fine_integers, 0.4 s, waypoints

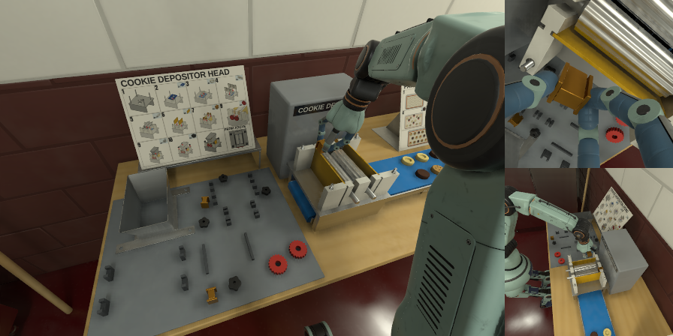R 472 -174 1029, 14 12 -98, -98 -9 -16, 18, tips 0 -38 147, 5 3 147, -7 3 146. Base. Camera 56 186 1437, 68 -21 -70, -29 -96 0
47181,-17414,102856,-21868,19823,-364,1790,0,-3753,14655,478,319,14662,-678,339,14615,0,0,0

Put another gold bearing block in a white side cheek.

51248,-21532,102530,-20859,20427,-778,292,0,-2829,14445,-679,-359,13913,370,-187,13986,7,-46,0
